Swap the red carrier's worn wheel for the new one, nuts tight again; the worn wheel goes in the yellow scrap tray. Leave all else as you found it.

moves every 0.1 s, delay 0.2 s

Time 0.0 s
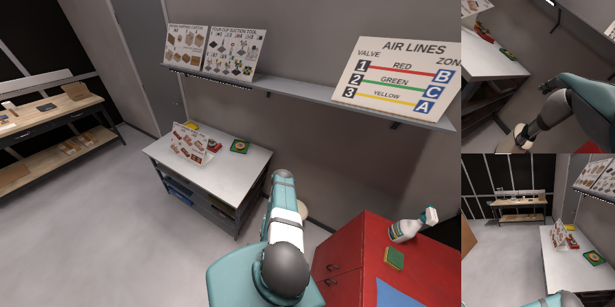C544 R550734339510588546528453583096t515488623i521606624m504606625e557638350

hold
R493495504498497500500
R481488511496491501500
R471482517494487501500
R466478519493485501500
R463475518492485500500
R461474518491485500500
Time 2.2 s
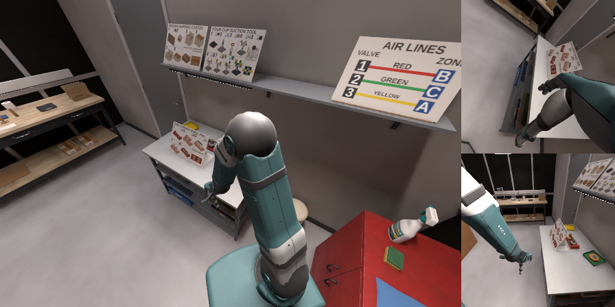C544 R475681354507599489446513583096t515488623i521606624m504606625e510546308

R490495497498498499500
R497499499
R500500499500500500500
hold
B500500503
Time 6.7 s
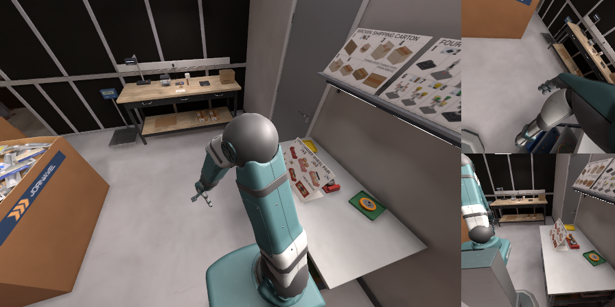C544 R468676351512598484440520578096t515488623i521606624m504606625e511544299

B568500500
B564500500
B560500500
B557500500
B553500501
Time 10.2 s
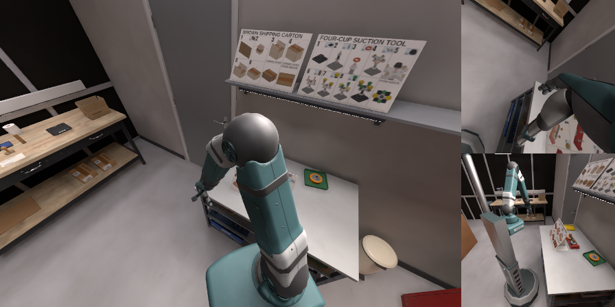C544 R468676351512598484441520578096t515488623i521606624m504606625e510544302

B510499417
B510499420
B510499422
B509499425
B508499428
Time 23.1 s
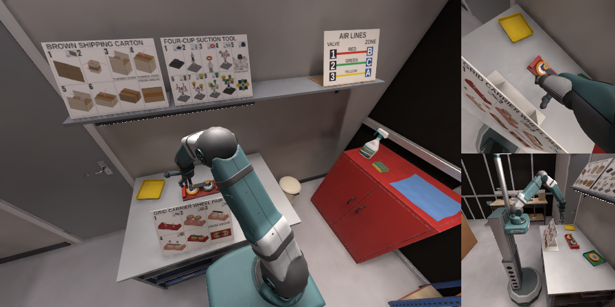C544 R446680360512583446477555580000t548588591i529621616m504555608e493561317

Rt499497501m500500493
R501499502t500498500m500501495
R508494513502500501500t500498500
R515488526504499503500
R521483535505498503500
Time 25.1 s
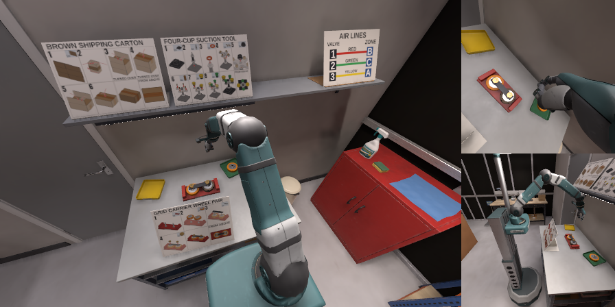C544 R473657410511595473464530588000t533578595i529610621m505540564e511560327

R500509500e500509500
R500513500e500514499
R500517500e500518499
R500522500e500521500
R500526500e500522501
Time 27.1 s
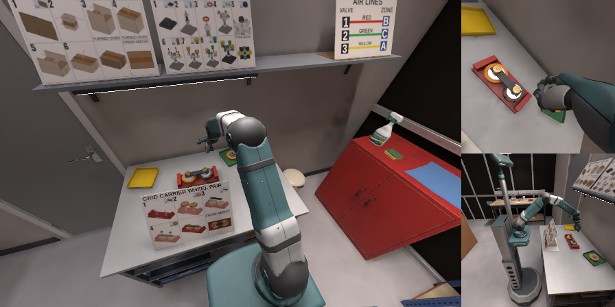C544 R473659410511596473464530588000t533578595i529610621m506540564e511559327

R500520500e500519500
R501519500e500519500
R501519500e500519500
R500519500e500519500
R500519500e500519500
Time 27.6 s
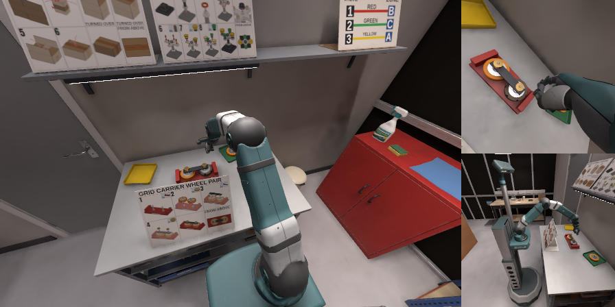C544 R473659410511595473464530588000t533578595i529610621m505540564e511559327

R500518500e500519499
R500517500e501519499
R500514500e501518498
R500510500e501513498
R500505500e500506499
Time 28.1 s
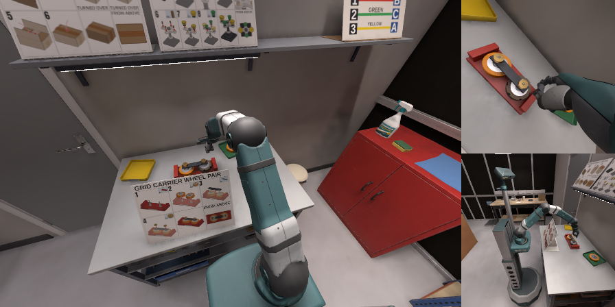C544 R473659410511596473464530588000t533578595i529610621m505540564e511560327

hold
hold
hold
R500503500
R500515500
R500529500
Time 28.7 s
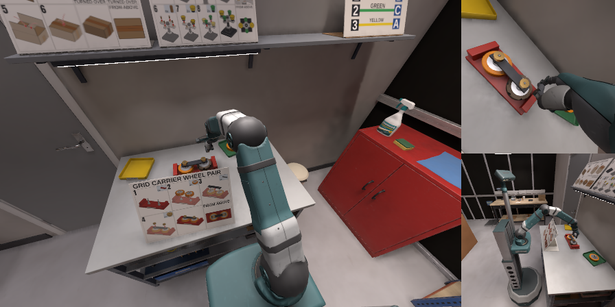C544 R473658410511596473464530588000t533578595i529610621m505540564e511560327

R499535500
R497532501
R489519503501498500500
R480506505501497500500
R477501501500496500500
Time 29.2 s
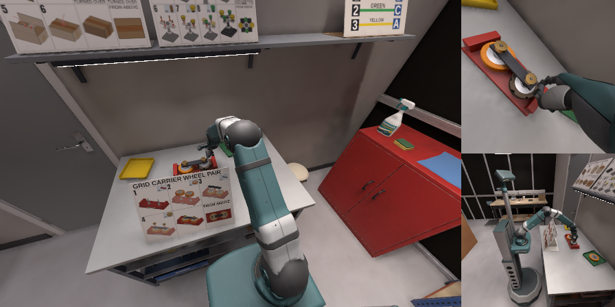C544 R472671410511595472464530588000t533578595i529610621m505540564e509565331

R480500493500496500500
R487500483500497500500i503498501
R496500476500498500500i503495502
R507500476i502494502
R516499482500501500500i499493503
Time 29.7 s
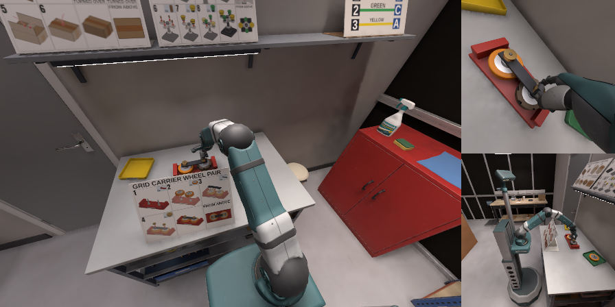C544 R463673408513596474459529586000t533578595i528617619m505540564e505568331

R521499495500503500500i497493503
R521500507499504500500i497494502
R514500518499504500500
R505500523i498499501
R491499522500500500500i499502500
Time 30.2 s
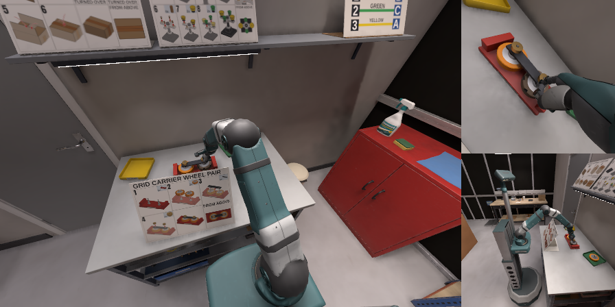C544 R470672403512596474461529587000t533578595i530607622m505540564e508562328

R480500515500498500500
R476500500500496500500
R479500485500495500500i502502499
R492500474i503500500
R507500471
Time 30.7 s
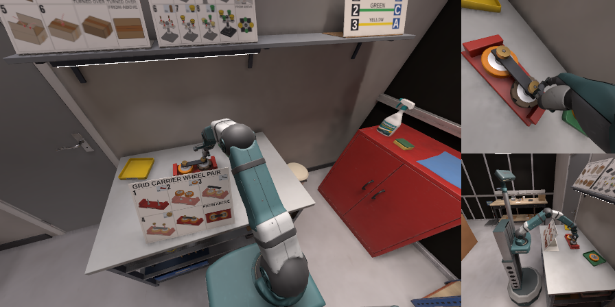C544 R465672411512595473460530587000t533578595i525610622m506540564e505569332

R520500481500501500500i501495502
R527500496500504500500i498494503
R523500514499505500500i497494502
R513500527499505500500i495496501
R496501528499502500500i496501500
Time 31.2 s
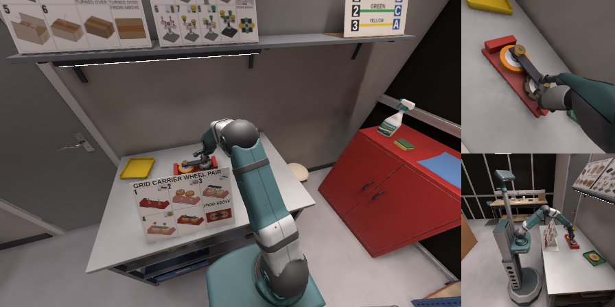C544 R469672403513596474459529587000t533578595i536610621m505540564e508562328

R481501519500499500500i496502499
R475500501500496500500i498504499
R478500484500495500500i501504499
R491500473i502503499
R506500469i503498501
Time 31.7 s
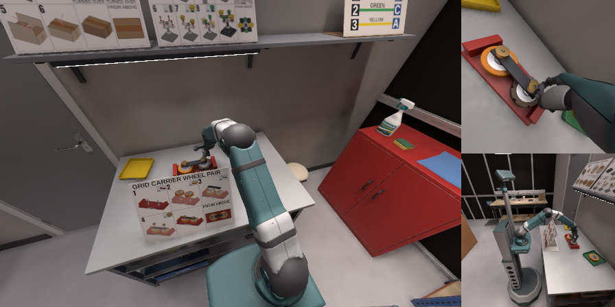C544 R467672412512596473461530587000t533578595i524603623m505540564e505569332

R520500478500501500500i502495502
R528500494500504500500i499491505
R524500515499505500500i496493503
R514501529499505500500i492495503
R497501529499503500500i494501500
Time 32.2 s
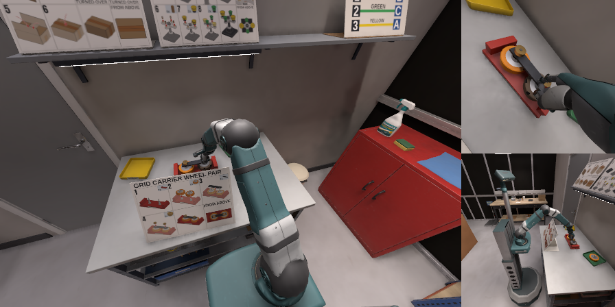C544 R469672402513596474459529587000t533578595i536612620m505540564e508562328

R481501520500499500500i497502500
R477500501500496500500i500502499
R480499484500496500500i501503499
R492499473500497500500i502501500
R507500470i502496502
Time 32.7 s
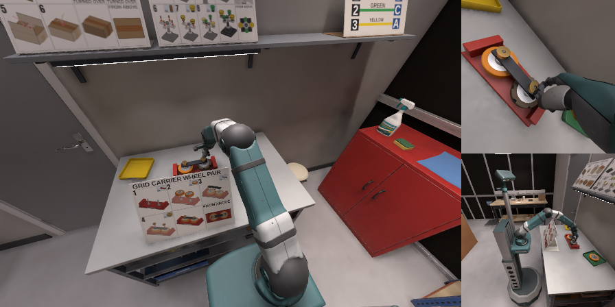C544 R465672411512596473460530587000t533578595i524609622m505540564e506569332

R523500478500502500500i503494503
R532499492500505500500i499492504
R526499515499506500500i497493503
R513500530499505500500i496495502
R504501522i498499500
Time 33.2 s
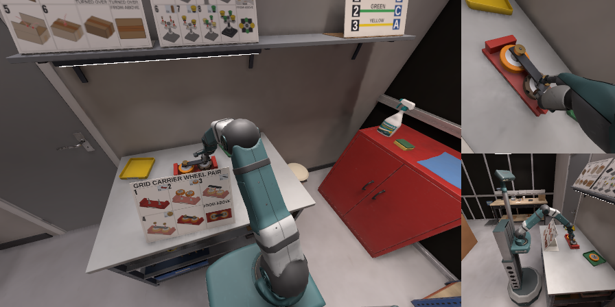C544 R470672402512596474460529587000t533578595i532612621m505540564e508561327

hold
R501499500
hold
R498500501
R488500505500498500500
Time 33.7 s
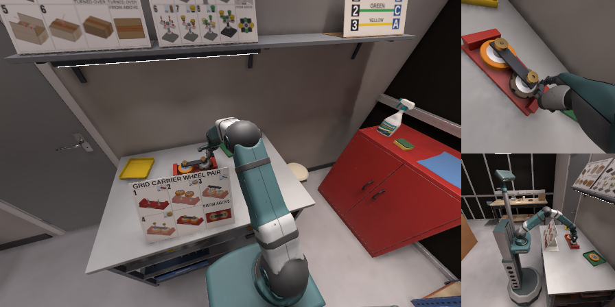C544 R473672410511596473464530588000t533578595i529609622m505540564e509565331

R477499508500496500500
R474501499500495500500
R479500485500496500500i502500500
R493499474500497500500
R508500472500499500500i502495502
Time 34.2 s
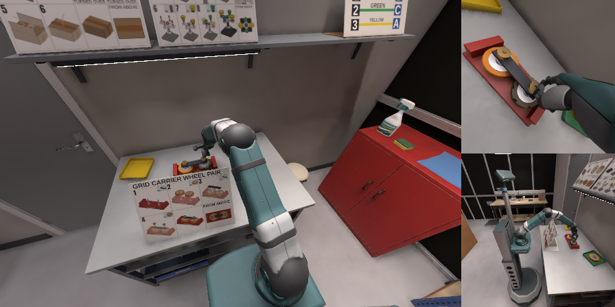C544 R466671412512596473461530587000t533578595i527610621m505540564e505569332

R521500482500502500500i500495502
R527500496500504500500i497494503
R522500515499505500500i497496502
R510500526499504500500i497498501
R493500525500501500500i498500500
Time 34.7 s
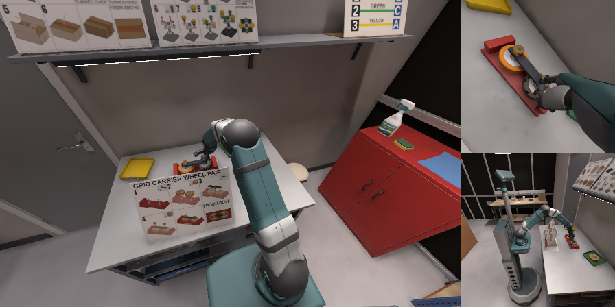C544 R469671403512596474460529587000t533578595i532609622m506540564e508562328

R480500517500498500500i498501500
R476500500500496500500i500502499
R478500485500495500500
R492500473i502501499
R507500470500499500500i502496502
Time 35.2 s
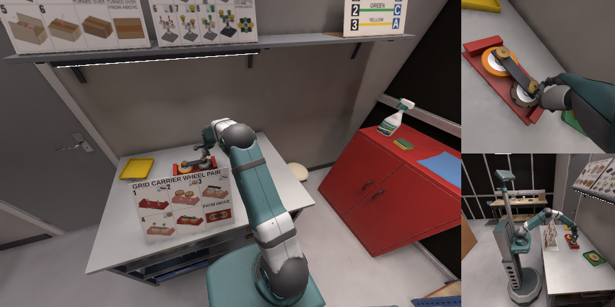C544 R465671411512595473460530587000t533578595i524609622m505540564e506569332

R522500478500502500500i501494502
R531500493500504500500i498493503
R525500515499505500500i497494502
R511501528499505500500i499498501
R503501521i499499501
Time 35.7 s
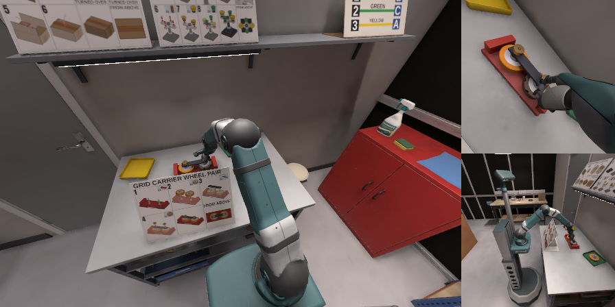C544 R470671402512596474460529587000t533578595i530611621m505540564e508561327

Ri500502500
hold
hold
R500499485500498500500
R497498470500497500500
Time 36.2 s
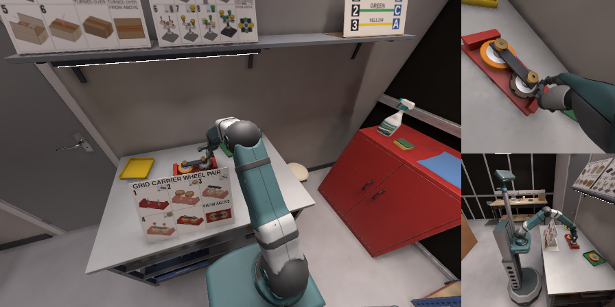C544 R473671410511596473464530588000t533578595i529610622m505540564e509565331

R483499473500495500500
R466501486500493500500
R457504500500493500500
R455503508500494500500
R458503510500494500500
